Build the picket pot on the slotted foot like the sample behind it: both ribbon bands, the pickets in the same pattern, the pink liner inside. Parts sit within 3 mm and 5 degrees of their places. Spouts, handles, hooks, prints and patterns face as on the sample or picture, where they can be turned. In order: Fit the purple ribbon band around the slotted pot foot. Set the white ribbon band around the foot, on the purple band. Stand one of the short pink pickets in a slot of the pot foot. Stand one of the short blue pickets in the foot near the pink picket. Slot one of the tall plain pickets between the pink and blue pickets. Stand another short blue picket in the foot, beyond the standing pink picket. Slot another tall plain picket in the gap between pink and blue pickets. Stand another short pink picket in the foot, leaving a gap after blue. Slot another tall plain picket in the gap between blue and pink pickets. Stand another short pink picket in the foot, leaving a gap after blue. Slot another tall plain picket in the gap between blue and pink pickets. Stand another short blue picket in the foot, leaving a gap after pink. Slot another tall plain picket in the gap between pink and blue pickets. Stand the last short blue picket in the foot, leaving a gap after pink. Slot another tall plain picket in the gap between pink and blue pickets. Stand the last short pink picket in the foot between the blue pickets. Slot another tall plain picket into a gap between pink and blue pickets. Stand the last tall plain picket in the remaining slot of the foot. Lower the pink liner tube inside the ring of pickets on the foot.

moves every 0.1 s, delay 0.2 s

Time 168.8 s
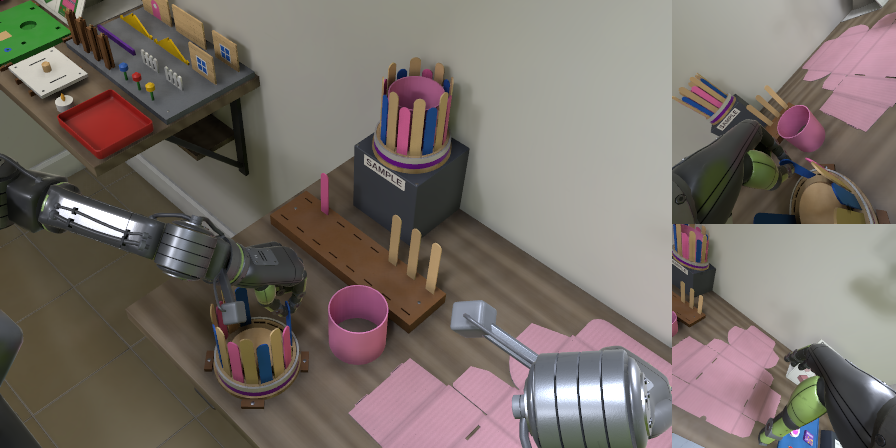C547 R554654329500600500571500571096t515488623i521606624m504606625r487607622l472604602e539649249 L481726417508599506412510454000t516460624i516447625m506455563r490457556l478458551e382677428

Lt500499500i500501500
Lt500502500i500498500
L499502500t500504500i499496500
Lt500509500i499491500m500500502r500501502l500501501
Lt500509500i499491500m500503504r500503503l501502505
Lt499505500i499494500m500501507r500502506l500501503
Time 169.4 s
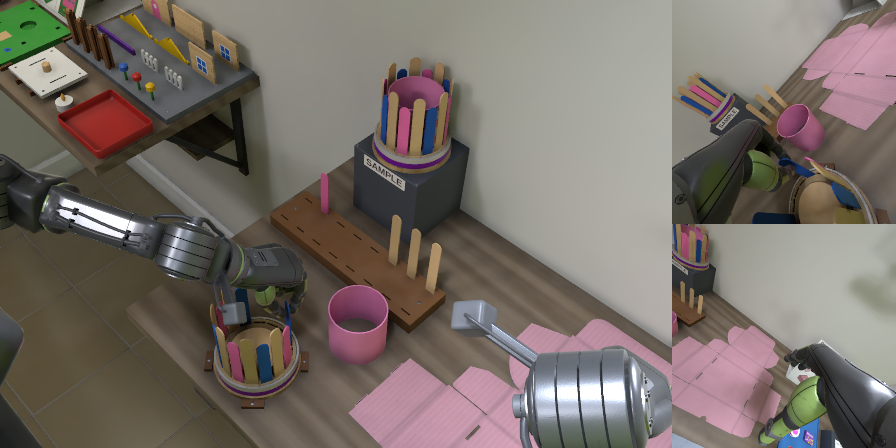C547 R554654329500600500571500571096t515488623i521606624m504606625r487607622l472604602e539649249 L480727417508600506412510454000t515464624i516443625m506455563r490458556l478458551e382677428

Lt500502500m500500504r500501504l501502505
Lm500500503r500500503l501501504
Lm500500502r500500502
Lm500500502r500500502l500500502
